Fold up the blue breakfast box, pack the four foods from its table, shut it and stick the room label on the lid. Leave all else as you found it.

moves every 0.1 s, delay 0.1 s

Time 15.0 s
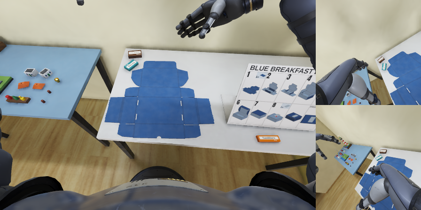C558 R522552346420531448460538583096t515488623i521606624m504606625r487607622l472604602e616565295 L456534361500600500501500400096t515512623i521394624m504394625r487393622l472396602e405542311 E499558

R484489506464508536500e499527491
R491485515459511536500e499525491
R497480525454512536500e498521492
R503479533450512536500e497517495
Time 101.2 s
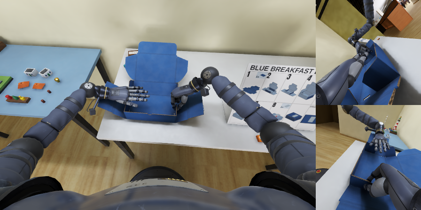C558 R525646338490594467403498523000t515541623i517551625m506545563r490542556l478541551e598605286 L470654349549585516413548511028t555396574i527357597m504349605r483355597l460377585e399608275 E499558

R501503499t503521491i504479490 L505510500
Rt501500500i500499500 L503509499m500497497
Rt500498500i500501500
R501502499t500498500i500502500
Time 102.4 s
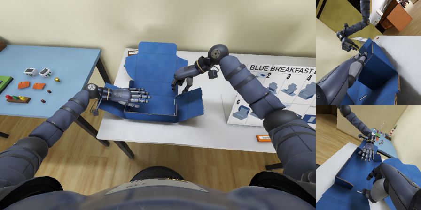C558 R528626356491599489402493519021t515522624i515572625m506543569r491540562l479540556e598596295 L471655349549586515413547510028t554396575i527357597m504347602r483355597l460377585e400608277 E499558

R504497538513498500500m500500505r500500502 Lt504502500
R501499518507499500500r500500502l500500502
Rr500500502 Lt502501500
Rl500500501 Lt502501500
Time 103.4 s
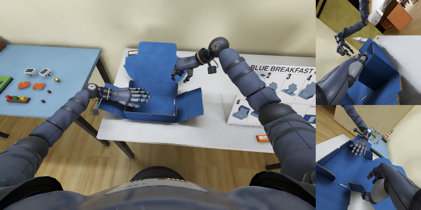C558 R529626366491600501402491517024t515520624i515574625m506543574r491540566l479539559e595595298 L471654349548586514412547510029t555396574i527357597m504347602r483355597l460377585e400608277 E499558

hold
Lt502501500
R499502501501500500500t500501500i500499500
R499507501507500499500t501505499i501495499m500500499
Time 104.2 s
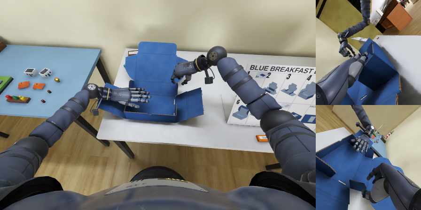C558 R529633367493599515402490515009t516530623i516563624m506544573r491540565l478539559e597599293 L471654349548586515412547510029t556396574i527357597m504347602r483355597l460377585e400608277 E499558

R498523501m500500501
R499514501t500507499i500493499m499500500r499500500l501500500
Rt500499501i499501501m500500501r499500500l501500500 Lt502501500
Rt501508498i501493498m500500499r500500499l500500499
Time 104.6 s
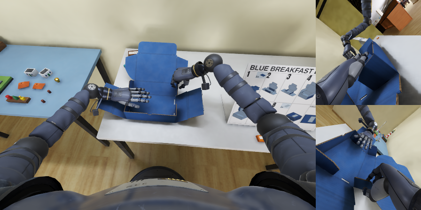C558 R528639367493599515402490515002t516534623i516559624m506543573r490540565l479539559e595601292 L471654349548586515412547510029t556396574i527357597m504347602r483355597l460377585e400608277 E499558

Rt499499502i499501502m500500501r500500501l500500501 Lt502501500
Ri500499501 Lt501501500
Rt499500501i500499501
Rt500505500i501495500 Lt501500500
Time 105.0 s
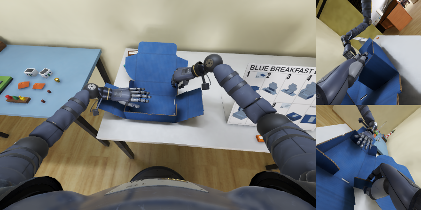C558 R528639367492599515402490515003t515533624i516559625m506543574r490540566l479539560e595601292 L471654349548586515412547510029t554396574i527357597m504347602r483355597l460377585e400608277 E499558

Lt503501500
Rt500505500i500495500 Lt501501500
Rt500504500i500495500 Lt501501500
Rt500504500 Lt501500501
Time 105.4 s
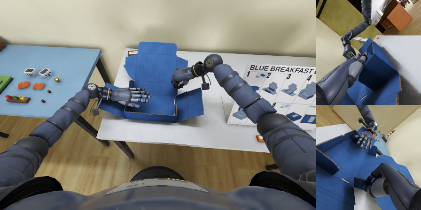C558 R528639367492599515402490515000t515539625i516554626m506543574r490540566l479539560e595601292 L471654349548586515412547510028t552395574i527357597m504347602r483355597l460377585e400608277 E499558

Rt501508497i502491496m500500499r500500499l500500499 Lt502501501
Rt503523489i505476487m500500497r500500497l500500497 Lt499500500
Rt505536479i508464477 Lt501501500
Rt506539476i509463474m500500497r500500497l501501497 Lt502501500
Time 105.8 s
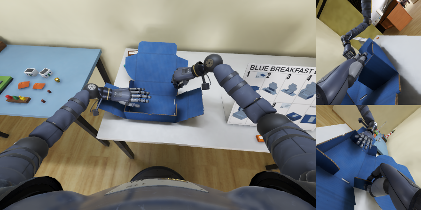C558 R528639367493599515402490515000t515541624i517552625m506543572r490540564l478539557e595601292 L471654349548586515412547510028t551395574i527357597m504347602r483355597l460377585e400608276 E499558

Rt506538477m500500497r500500497
Rm500500497r500500497l501501498 Lt502501500
Rm500500497r500500497l500500498 Lt501500500
Rm500500497r500500497l500500498 Lt501500500
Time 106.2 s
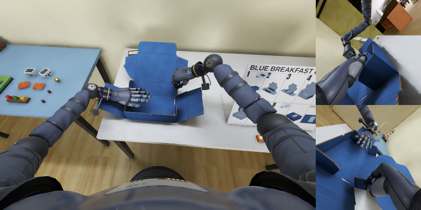C558 R528639367492599515402490515000t515541623i517552625m506544568r490540560l479540554e595601292 L471655349548586515412547510028t551395574i527357597m504347602r483355597l460377585e400608277 E499558

R500500499501500500500 Lt500500501
R499500491507501499500m500500497r500501498l500501498
R497500482512501497500
R497503477514500497500
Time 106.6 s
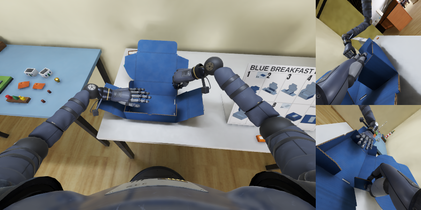C558 R528639362495596527402491515000t515541623i517552625m506544565r490541558l478541552e599603287 L471655349548586515412547510027t550394575i527357597m504347602r483355597l460377585e400608276 E499558

R497507477514500498500m500501498r500501499l500501498 Lt501501500
R497511478513499498500
R497514479513499498500
R497518480513500498500r500501499 Lt501500500
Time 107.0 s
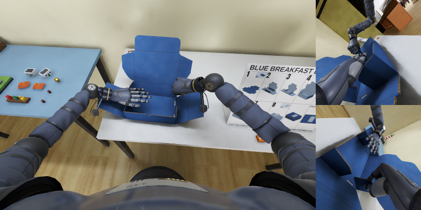C558 R527642354497589546401490513000t515542623i517553625m506545563r490541557l478542551e606607274 L471655349548586515412547510027t549395574i527357597m504347602r483355597l460377585e400608277 E499558

R498520483512500498500
R499516490507499499500
hold
hold
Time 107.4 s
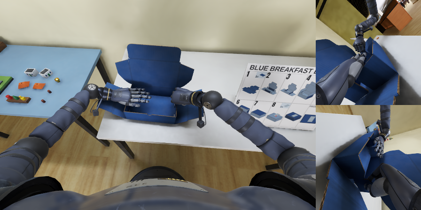C558 R526645350498582557401490512000t515542623i516553625m506545563r490542556l478542550e607609267 L471655349548586515412547510027t549394574i527357597m504347602r483355597l460377585e400608277 E499558

R500505502498500499500 Lt502501500
hold
hold
L500510496495501500500
Rt507536479i509462474r499501500 L500511493489501501500
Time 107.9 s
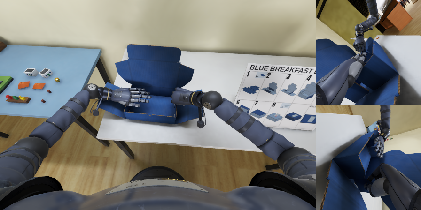C558 R526645350498582557401490512000t515542623i516553625m506545563r490542556l478542550e607609267 L471655349548587514412547510027t549394574i527357597m504347602r483355597l460377585e401608277 E499558

L500512492487501501500
L501511492487501501500t502500500
L501510491487501501500e504497507
Rt505528485i507469482 L501510492488500501500
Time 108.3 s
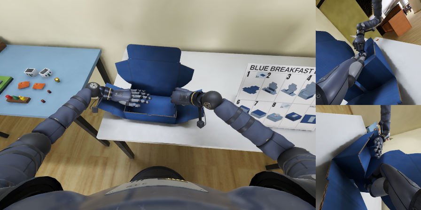C558 R526645350498582557401490512000t515542623i516553625m506545563r490543556l478542550e607609267 L471657345546589495411546502027t550394574i527357597m504347602r483355597l460377585e402607281 E499558

Rt501510496i502489495 L501509495492500501500t503502500
R501505501t500499500i500501500 L501508497497500500500t503502500
R501504502t500498500i500502500 Lt503502500
R502499501t501500500i500499500 Lt501500500
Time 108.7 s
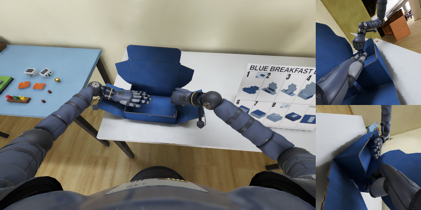C558 R526646349499583556401490512000t514540623i516555625m506545563r490543556l478542550e607609267 L471657344545588487411545498028t551395574i527357597m504347602r483355597l460377585e403606282 E499558

R501481497t501499500i500501500 Lt502500500
R501462492t500496500i499504500m500500501 Lt501500500
R504455490498503502500t500485500i499515499m500500502r500500503l500499501 L499508497t498499500
R509456489495507505500t500494501i499505500m500499507r500498506l501498505
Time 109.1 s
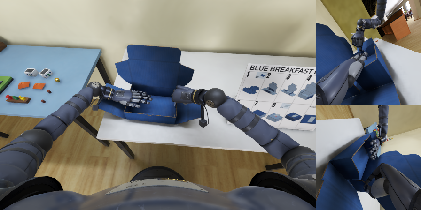C558 R527632346499584555401490514004t515534624i516561625m506545564r490543557l478542551e611606267 L471657344545588487411545498028t552395574i527357597m504347602r483355597l460377585e403606282 E499558

R515461489492511510500t500490501i499509500m500499504r500499504l500498504
R520467490489515514500t500495500i500504500r501497504l501498505 Lt500501500
R523473491487518515500t500487500i500512500m500499504r501498504l501499504
R524477492487518515500t500498500i500502500l501500504e514492481 Lt502501501
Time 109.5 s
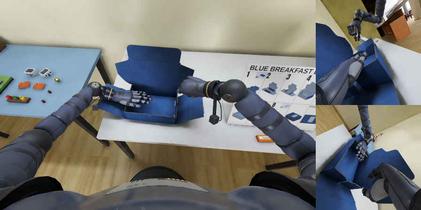C558 R534618341493589545408477533016t515525624i515569625m506544568r490540562l478539556e618601262 L471657344545588487411545498027t550394574i527357597m504347602r483355597l460377585e403606282 E499558

R523478492487518515500t500492500i500507500r500500502l500500502 Lt502501501
R521480493488517514500t500489500i500511500m500501503l500500501 Lt500500501
R513488496493510509500r499501501 Lt500501500
Lt501500500
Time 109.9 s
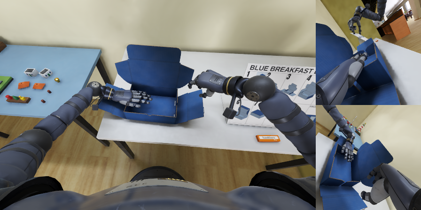C558 R543609337483593531427467559034t515513624i515581626m506543573r490540565l479539559e623597254 L471657344545588487411545498028t551395574i527357597m504347602r483355597l460377585e403606282 E499558

R500500502499501500500 Lt501500500
hold
hold
Lt499500500
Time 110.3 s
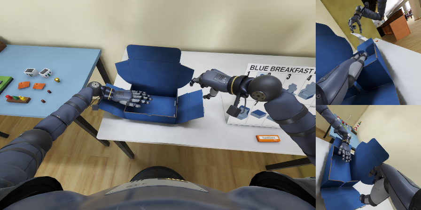C558 R544609336482594530428467561039t515510624i515584626m506544574r490540566l479539559e623597254 L471657344545588487411545498027t550395574i527357597m504347602r483355597l460377585e403606282 E499558

hold
Rt500497500i500503500m500500504r500500501
Rt500491501i502510501m499501520r500498512l501498505
Rt500484500i504514501m498528544r499508537l501500526 Lt500499500
Rt500483498i505516498m498555543r497544553l497524546
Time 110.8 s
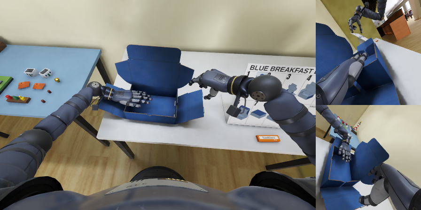C558 R544609336482594530428467561057t515500625i517595626m505548600r490538583l480536569e623597254 L471657344545588487411545498027t550394574i527357597m504347602r483355597l460377585e403606282 E499558

Rt500488498i504511498m499552525r498561540l492560537
Rm500535506r499549515l492561513 Lt500501500
Rm500515500r500525500l497535496
Rr500512498l500512495 Lt503502500
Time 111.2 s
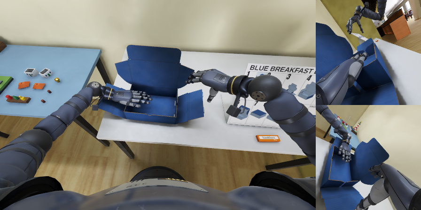C558 R544609336482594530428467561096t515488623i521606624m504604626r487600623l472599605e623597254 L471657344545588487411545498027t550394574i527357597m504347602r483355597l460377585e403606282 E499558

hold
Rl500502499 Lt503501501
Rl500502499 Lt503501501
Lt501500500
R508506499501499503500t500508501i500491501m500492500r500492500l500496502 Lt499500500
